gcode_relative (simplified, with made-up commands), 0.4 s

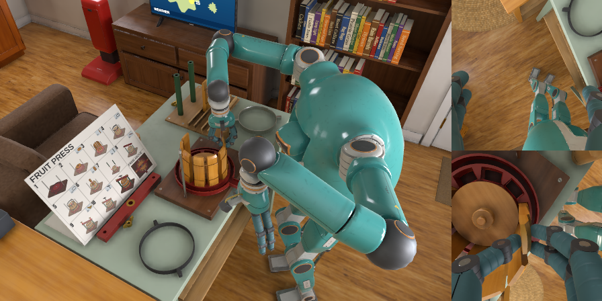R 355 -115 179, -9 -1 -100, -100 3 9, 7, tips 0 -14 145, 12 11 147, -12 10 147. L 359 358 367, 1 -1 -100, 34 -94 1, 126, tips 0 75 145, 12 -74 147, -12 -74 147. Base. Camera 490 851 1129, -10 -69 -71, -99 14 0

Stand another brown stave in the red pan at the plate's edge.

T1 G91 G1 X0.0 Y0.0 Z0.0 A0.0 B0.0 C0.0 S24.0
T1 M100 (thumb) 0.0 -9.0 0.8
T1 M100 (index) 0.0 9.1 -0.1
T1 M100 (middle) 0.0 11.6 -0.1
